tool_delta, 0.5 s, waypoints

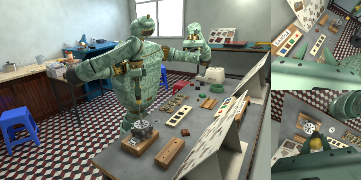R -15 323 742, 0 100 -1, 1 1 100, 32. L 313 255 989, -20 75 -63, -95 0 31, 56. Base. Camera 581, -3 39 92, 100 8 0

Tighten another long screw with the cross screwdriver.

R500500482499500424490 L500500500 B500500500
